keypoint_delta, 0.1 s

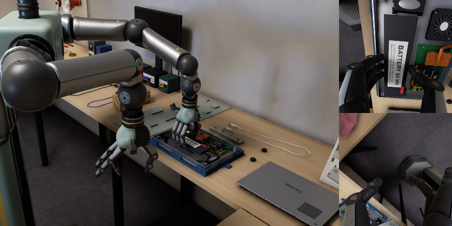R -88 573 841, 0 100 -1, -99 0 -17, 59, tips 0 -39 145, 23 102 129, 0 38 146, -23 103 129. L 88 688 1232, -1 100 -2, 74 2 67, 51, tips 0 36 145, 23 -33 147, 0 -33 147, -23 -33 147. Base. Camera 1532, 1 42 91, 100 -2 0

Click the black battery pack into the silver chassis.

R500500500504500501496500499t500500500i500500500m500500500r500500500 L499507499490501491511501511t500487498i500507499m500507499r500507499 B500500500
